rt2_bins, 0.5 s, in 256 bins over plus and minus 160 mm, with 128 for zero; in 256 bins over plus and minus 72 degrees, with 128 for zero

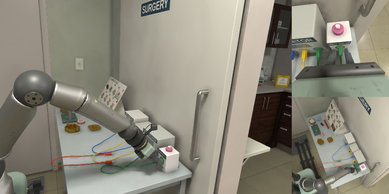R 664 -102 57, 66 -2 -75, -3 -100 0, 27. Camera 232 -765 549, 46 85 -25, 88 -46 5

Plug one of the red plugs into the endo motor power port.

0 92 159 148 128 128 122 215
